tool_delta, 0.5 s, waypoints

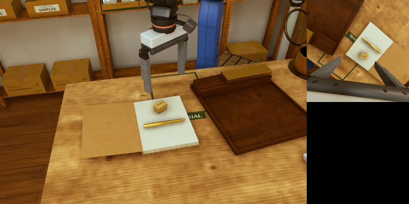R 16 464 647, 0 100 -1, -76 0 -65, 127. Camera 587, -3 65 76, 100 4 0

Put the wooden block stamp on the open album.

R481457472500500500501
